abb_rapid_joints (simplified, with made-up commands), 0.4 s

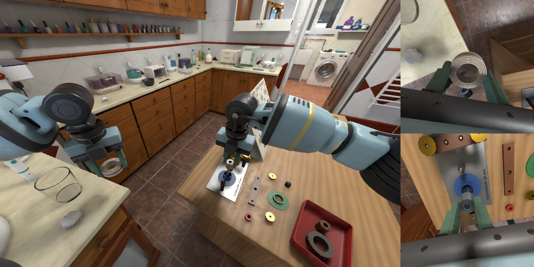R joints 120 16 -87 82 -90 93 -93, 550 -46 116, 0 0 -100, -36 -93 0, 25. L joints 113 66 -70 120 95 -103 -86, 430 317 161, 0 -1 -100, 63 -77 1, 56. Torso joints 372. Base. Head 9 37. Camera 212 13 488, 79 12 -60, 15 -99 0
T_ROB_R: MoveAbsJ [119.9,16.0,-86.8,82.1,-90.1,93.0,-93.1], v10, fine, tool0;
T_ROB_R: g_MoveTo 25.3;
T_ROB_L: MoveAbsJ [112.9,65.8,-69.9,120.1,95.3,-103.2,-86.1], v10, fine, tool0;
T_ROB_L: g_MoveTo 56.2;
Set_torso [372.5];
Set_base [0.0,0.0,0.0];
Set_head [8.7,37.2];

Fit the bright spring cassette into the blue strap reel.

T_ROB_R: MoveAbsJ [119.0,16.1,-87.3,82.2,-90.8,92.2,-93.1], v30, fine, tool0;
T_ROB_R: g_MoveTo 16.5;
T_ROB_L: g_MoveTo 48.5;
Set_base [-0.1,-0.2,0.0];
